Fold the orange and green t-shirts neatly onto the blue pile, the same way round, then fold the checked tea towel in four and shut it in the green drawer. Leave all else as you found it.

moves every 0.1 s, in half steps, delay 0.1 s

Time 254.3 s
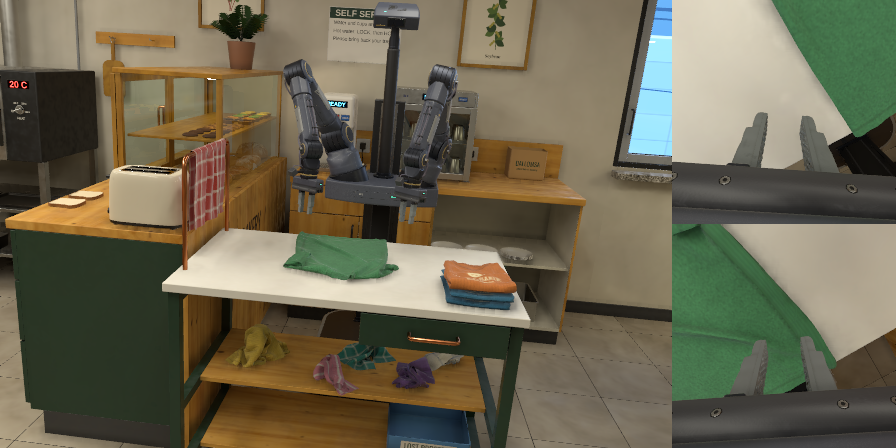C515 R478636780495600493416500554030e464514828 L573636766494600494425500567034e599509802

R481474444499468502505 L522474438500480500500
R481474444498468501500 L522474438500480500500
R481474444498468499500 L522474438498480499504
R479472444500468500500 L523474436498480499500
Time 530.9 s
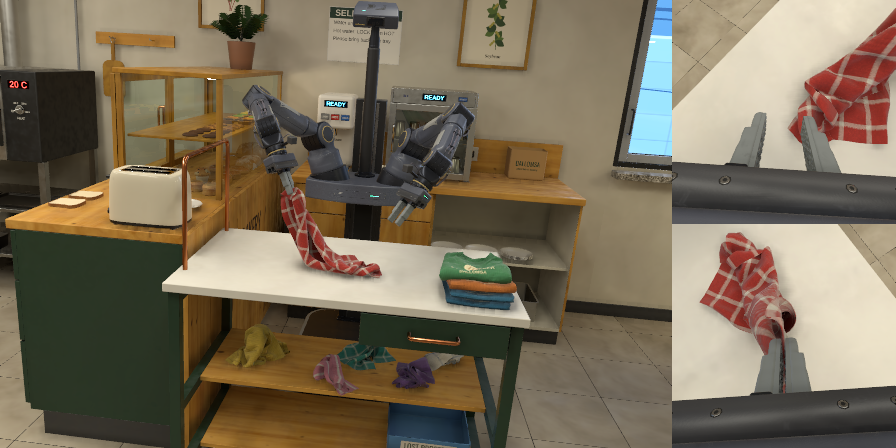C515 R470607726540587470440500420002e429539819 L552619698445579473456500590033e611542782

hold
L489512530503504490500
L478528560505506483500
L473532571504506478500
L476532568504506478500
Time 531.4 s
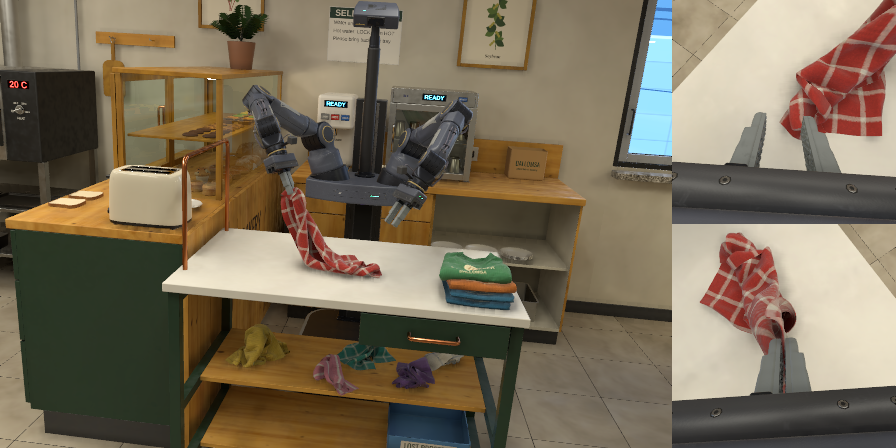C515 R470607726540587470440500420002e429539819 L549623705449582476458501591033e609539783

L477532566506506481500
L476532568506506481500
L478532571506506479500
L474534569506506479500
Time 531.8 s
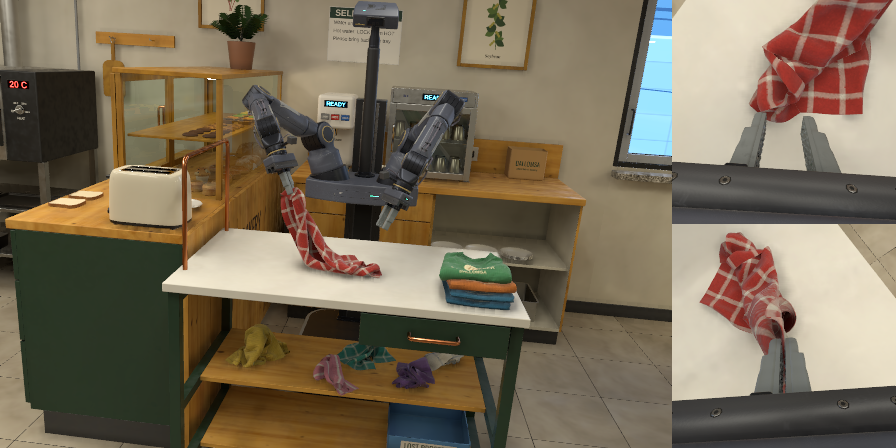C515 R470607726540587470440500420002e429539819 L544630719461590480462504593033e601531785

L470538554504504485500
L467546543504500487500
L465550536501500488500
L463548535501500488500
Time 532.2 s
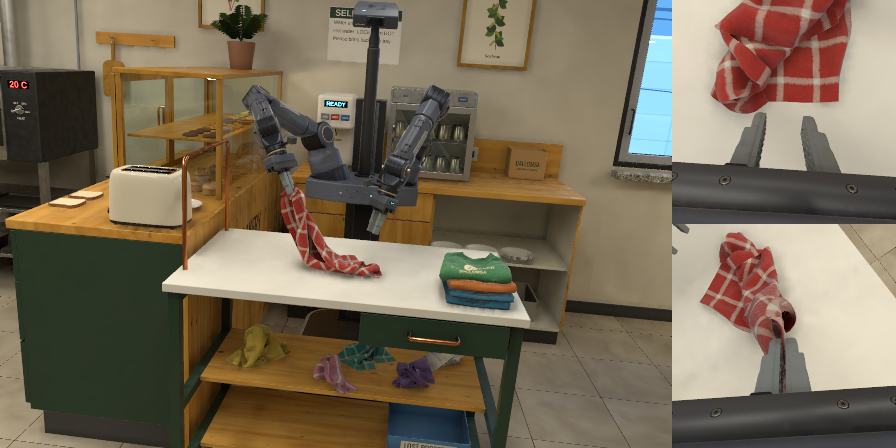C515 R470607726540587470440500420002e429539819 L537640732474595484465506594033e585529785

L464548538503498488500
L464548538501498488500
L465550536501500488500
L465546534501500490500
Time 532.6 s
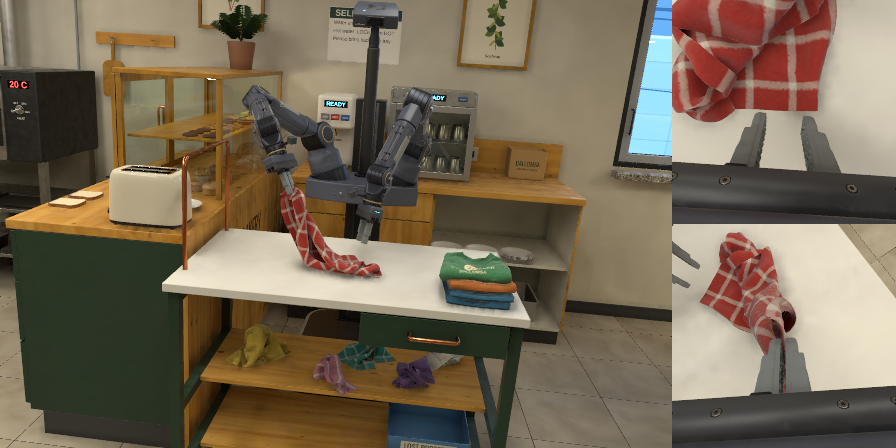C515 R470607726540587470440500420002e429539819 L530650739482597485465507593033e573531785

L479526521
L495508509501500498500
hold
hold
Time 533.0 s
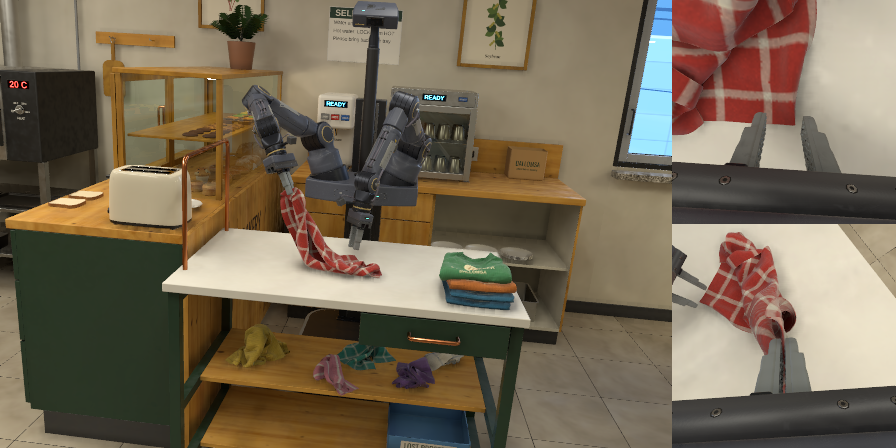C515 R469607726540587470440500420002e429539819 L525656743487598486466509594033e563534785

L496512499500494500500
L495526496500490500500
L496526499500492500500
L500520500
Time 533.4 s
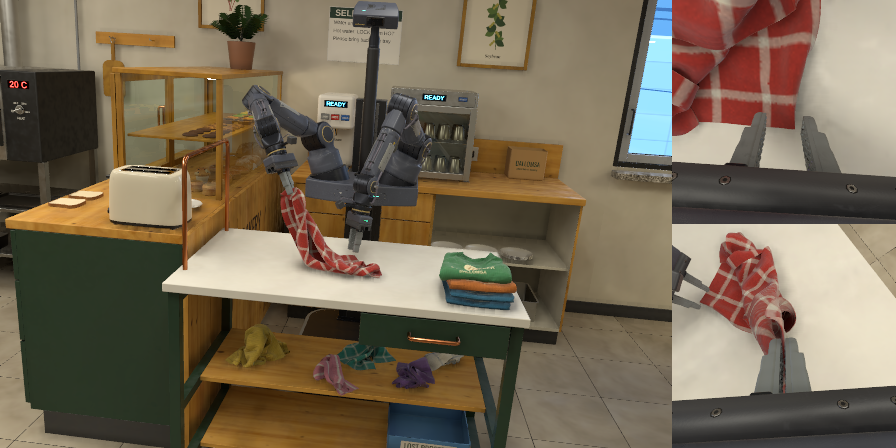C515 R469607726540587470440500420002e429539819 L524659743487598486462508592033e561537785

L502518501
L502518501
L501518502
L501514502499500502496
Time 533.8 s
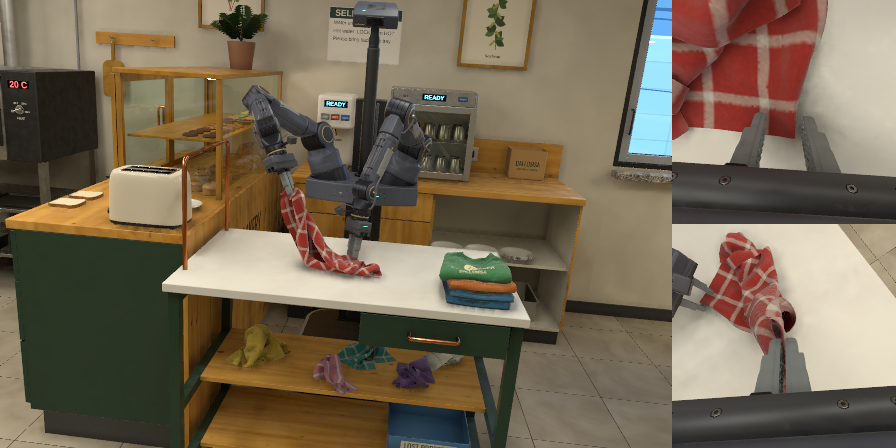C515 R470607726540587470440500420002e429539819 L524664742488598486461508592033e559541783

L504510501
L503502497500500500492
hold
L506502495498500499497
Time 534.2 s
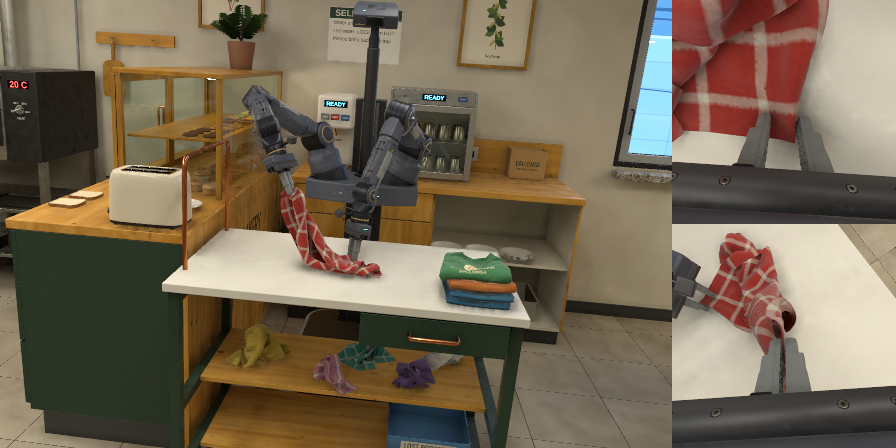C515 R469607726540587470440500420002e429539819 L524666742487598486461508592025e559542783

hold
L506502495500500500494
L506502493
L506500495498500499497
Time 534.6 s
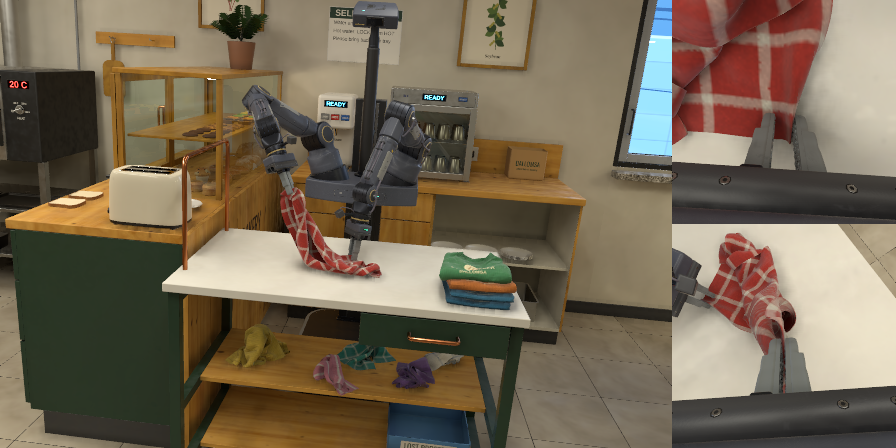C515 R469607726540587470440500420002e429539819 L524666742487598486461508592017e560543782

L503500497
R501498502 L503502497498500499496
L503502497
L505502497500500500497
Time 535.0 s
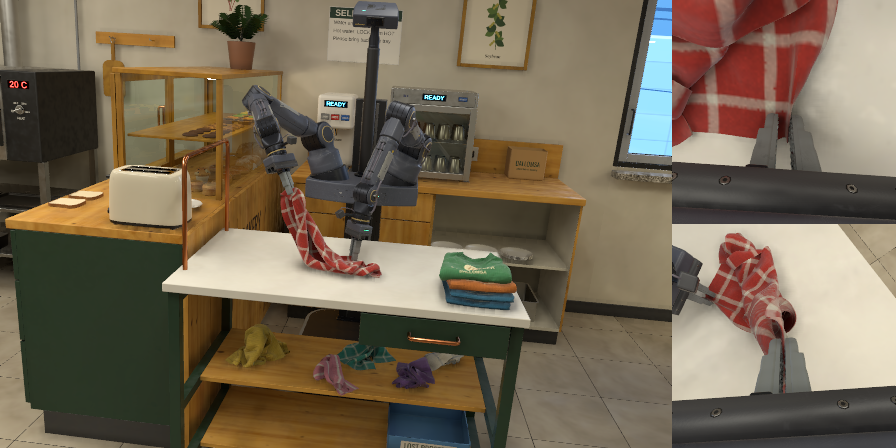C515 R469607726540587470440500420002e429539819 L524666741487598485461509592011e560543782

hold
L502502499500500500497
L502502499
L502502499
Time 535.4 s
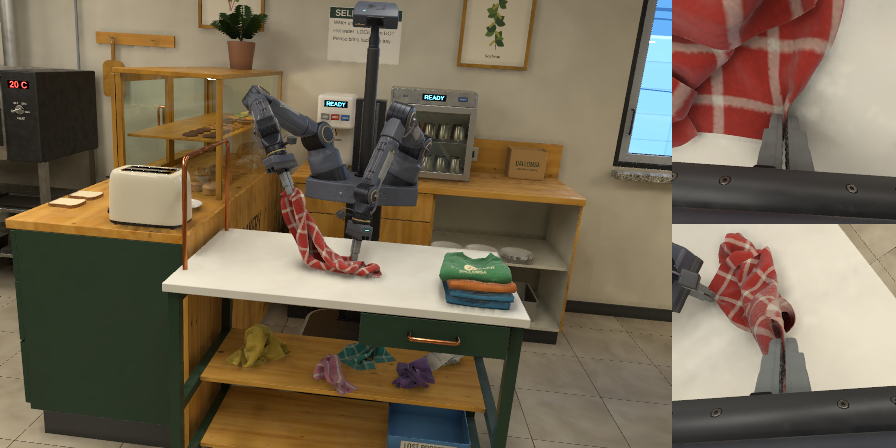C515 R469607726540587470440500420002e429539819 L525666739488598485461509592003e560543782

L504502499
L504502499
hold
hold
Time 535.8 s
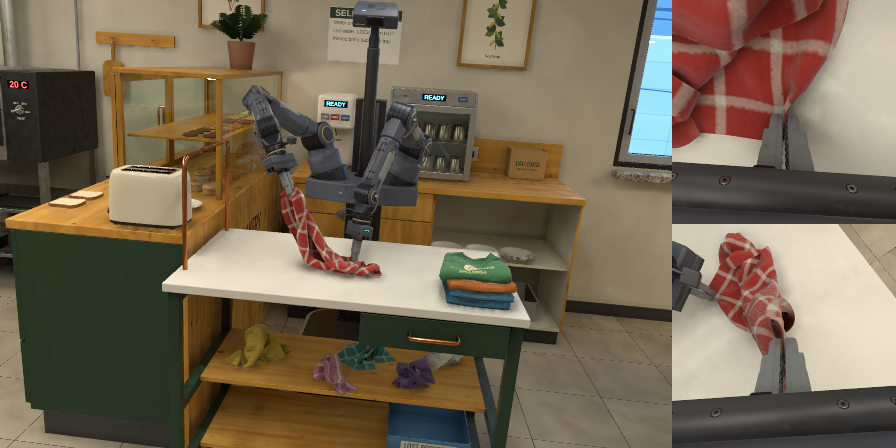C515 R469607726540587470440500420002e429539819 L525666739488598485461509592003e561543781

hold
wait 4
R501494504 L504484499502504501500
R498490506 L509464498502506501500
R498488508502500501500 L509452496501506502500
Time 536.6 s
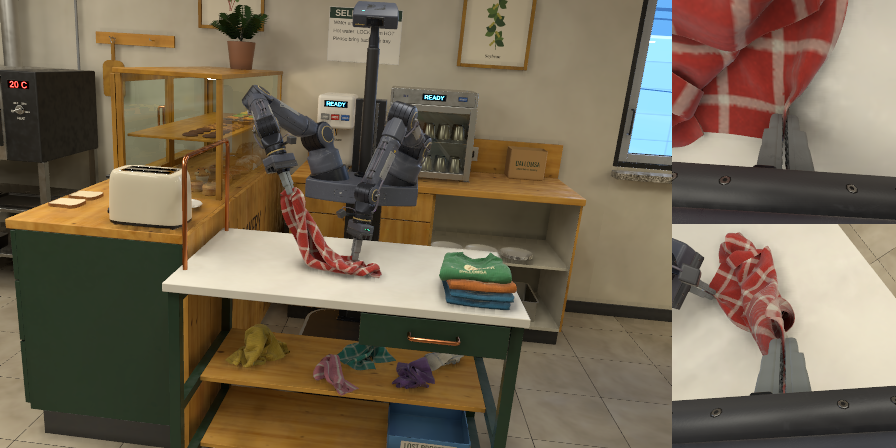C515 R469606726540587470440500420002e429539819 L526664738487598486462508592003e562543781

R498488508 L509452498501506502500
R500488506501500502500 L509452496502506501500
R500490508 L509452496502506501500
R498490508 L509454496502506501500
